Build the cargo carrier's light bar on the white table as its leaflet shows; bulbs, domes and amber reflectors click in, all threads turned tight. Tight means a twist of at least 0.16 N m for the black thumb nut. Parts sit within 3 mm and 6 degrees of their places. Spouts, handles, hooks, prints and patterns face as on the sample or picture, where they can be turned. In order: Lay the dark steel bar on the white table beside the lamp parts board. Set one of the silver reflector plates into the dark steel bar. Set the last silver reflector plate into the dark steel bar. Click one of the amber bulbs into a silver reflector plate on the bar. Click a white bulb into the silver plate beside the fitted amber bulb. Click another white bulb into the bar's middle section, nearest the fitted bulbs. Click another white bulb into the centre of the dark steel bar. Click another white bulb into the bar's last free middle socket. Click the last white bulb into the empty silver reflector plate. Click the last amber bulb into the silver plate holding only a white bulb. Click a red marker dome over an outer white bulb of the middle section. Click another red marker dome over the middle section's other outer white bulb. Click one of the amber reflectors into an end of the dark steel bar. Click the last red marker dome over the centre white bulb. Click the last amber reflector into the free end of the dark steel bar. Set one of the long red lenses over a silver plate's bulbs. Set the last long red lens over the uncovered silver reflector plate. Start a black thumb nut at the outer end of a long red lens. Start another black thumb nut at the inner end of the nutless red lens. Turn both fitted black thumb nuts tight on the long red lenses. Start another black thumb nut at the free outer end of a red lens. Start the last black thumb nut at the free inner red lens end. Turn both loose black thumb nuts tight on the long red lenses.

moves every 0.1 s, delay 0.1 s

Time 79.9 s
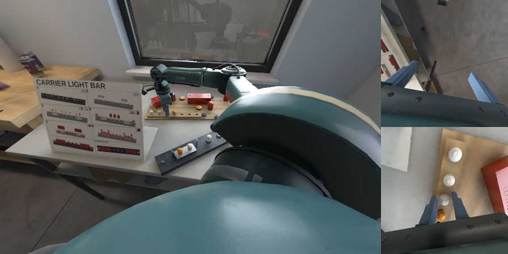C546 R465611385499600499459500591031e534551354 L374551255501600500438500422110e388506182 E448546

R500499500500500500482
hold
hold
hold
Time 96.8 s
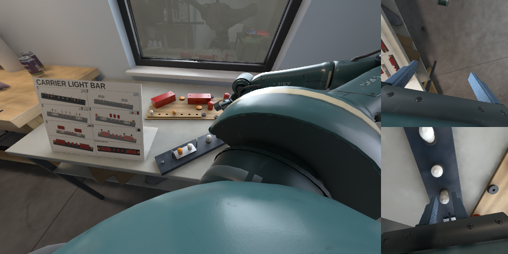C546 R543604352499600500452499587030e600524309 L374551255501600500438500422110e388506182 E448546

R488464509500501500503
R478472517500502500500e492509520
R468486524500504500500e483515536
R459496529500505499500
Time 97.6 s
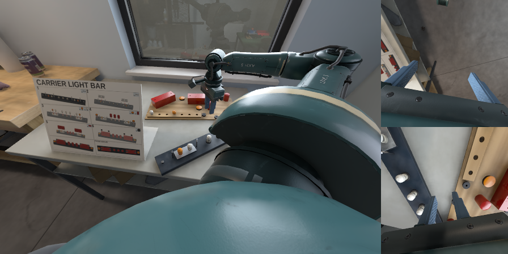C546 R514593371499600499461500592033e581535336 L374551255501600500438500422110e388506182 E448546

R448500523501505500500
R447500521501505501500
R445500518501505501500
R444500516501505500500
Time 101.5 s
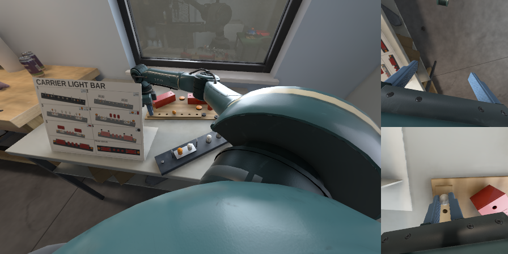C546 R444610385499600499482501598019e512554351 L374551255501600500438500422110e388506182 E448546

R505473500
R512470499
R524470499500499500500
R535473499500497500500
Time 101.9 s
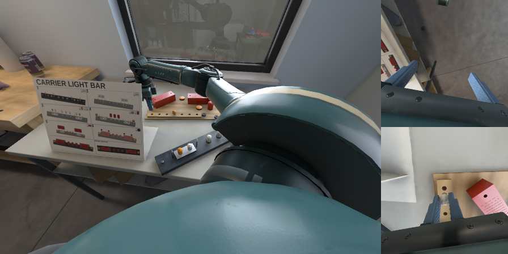C546 R449598385499600500481500598019e518550354 L374551255501600500438500422110e388506182 E448546

R545477498499496500500
R552481497499496500500
R556486496499496500500
R557488495500496500500
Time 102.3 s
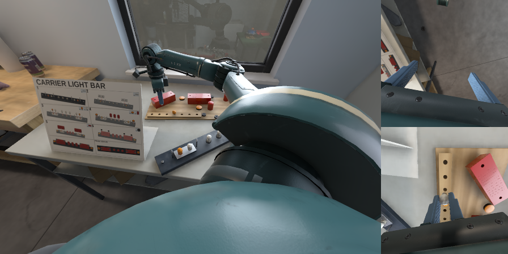C546 R470590384498600500475500597019e539546354 L374551255501600500438500422110e388506182 E448546

R557491494500496499500
R557494493499496499500
R557497493499495500500
R557498492499495500500
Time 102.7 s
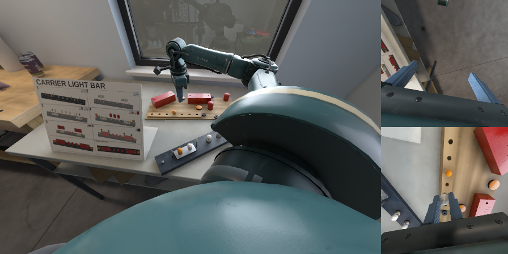C546 R491587382499600500470500595019e562542348 L374551255501600500438500422110e388506182 E448546

R557498491499496500500
R557499489500496500500
R557500488500496499500
R557500488500496499500e539484464
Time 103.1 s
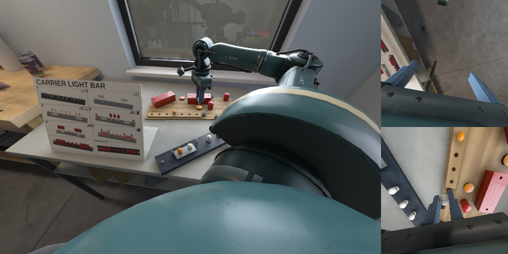C546 R515587378498600500464499593019e581534336 L374551255501600500438500422110e388506182 E448546

R556500487499496500500
R555501486499496500500
R555502485500495500500
R554504485500495500500
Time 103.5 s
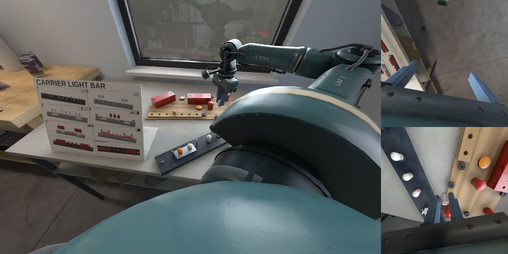C546 R541587371498600500457499590019e595528318 L374551255501600500438500422110e388506182 E448546

R551511485500496500500e520493460
R546519485500497499500
R536526488500497499500
R527530491
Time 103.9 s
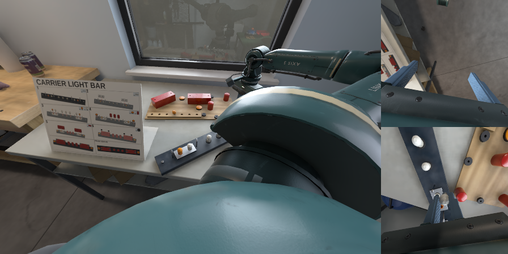C546 R560594366499600500453499588019e602525304 L373551255501600500438500422110e388506182 E448546

R515527495500499500500
R507521497
R501511499
R500504500
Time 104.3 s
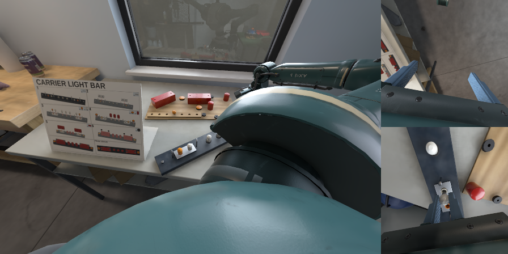C546 R564603364499600500452499588019e602525303 L374551255501600500438500422110e388506182 E448546

hold
hold
R500502500
R500505500
R500507500
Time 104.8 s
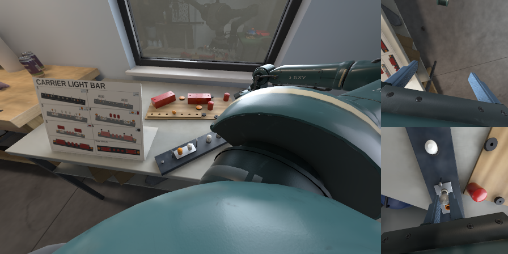C546 R564604364499600501452499588019e602525303 L374551255501600500438500422110e388506182 E448546

R500507500e500505502
R500504500
hold
hold
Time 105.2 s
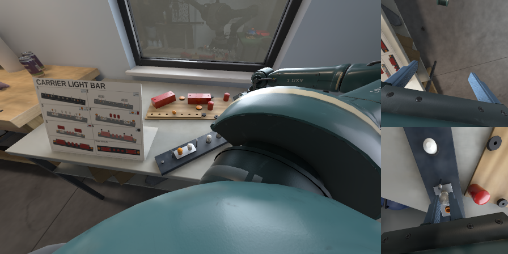C546 R564606364499600500452499588019e602527304 L374551255501600500438500422110e388506182 E448546

R500508500
R500515500
R500516500500499500500
R500517500
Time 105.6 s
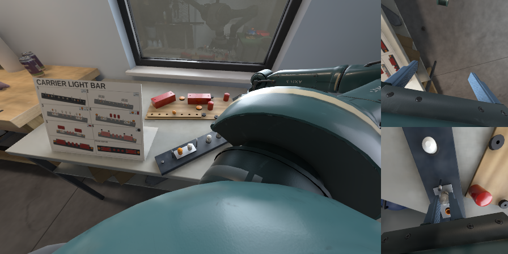C546 R564608365499600501452499588019e602527305 L374551255501600500438500422110e389506183 E448546

R500518500
R500517500
R500511500
R500504500
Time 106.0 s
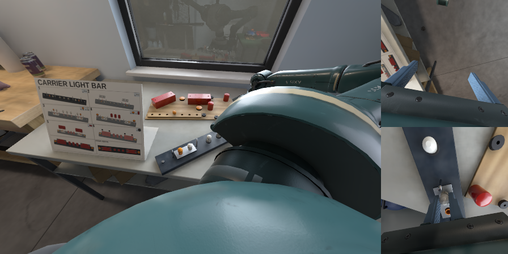C546 R564608365499600501451499587019e602527305 L374551255501600500438500422110e388506182 E448546

R500501500
R500499500
hold
R500498500
hold
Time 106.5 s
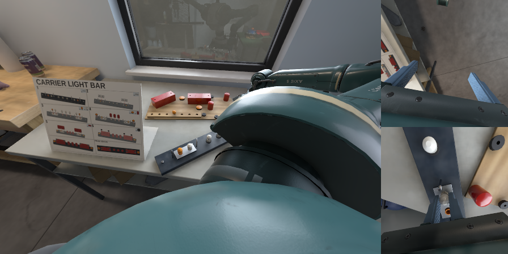C546 R564608364499600501451499587019e602526304 L374551255501600500438500422110e388506182 E448546

hold
R500500500
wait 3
R500500500500500500512
hold
hold
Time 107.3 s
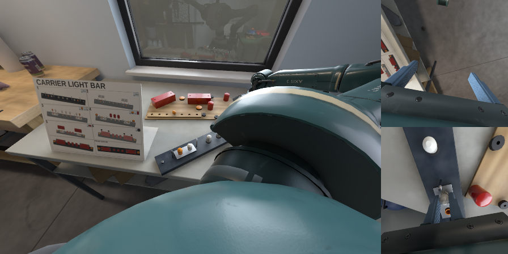C546 R564608364499600501451499587031e602526304 L374551255501600500438500422110e388506182 E448546

hold
R500496500
R500487500
R498478501
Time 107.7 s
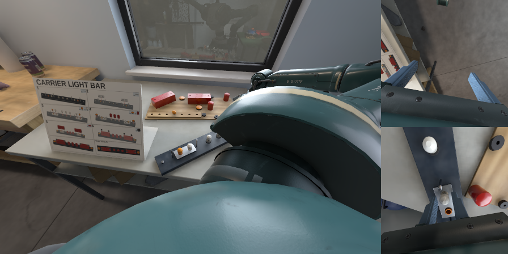C546 R564606364499600501451499587031e602526303 L374551255501600500438500422110e388506182 E448546

R492470502
R482468504499501500503e497500507
R470472508e494503517
R459480511e490506527
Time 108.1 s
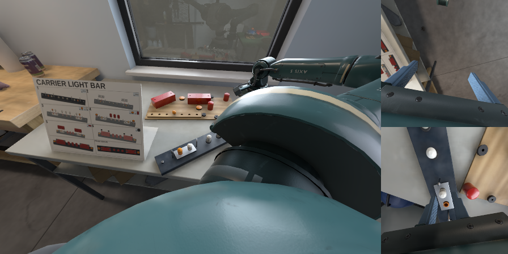C546 R557593366499600500452499588034e601525306 L373551255501600500438500422110e388506182 E448546

R451490512e485506535
R447496512e480509540
R446499513e476514542
R446500513
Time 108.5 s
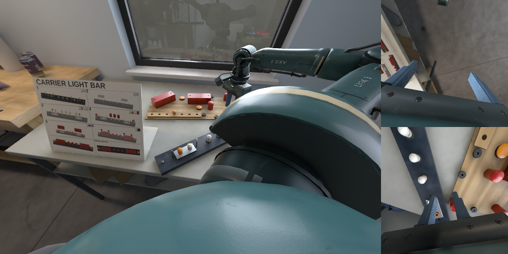C546 R536590371499600500452500588034e593529322 L374551255501600500438500422110e388506182 E448546

R445500514
R445501513
R445501513
R445501513
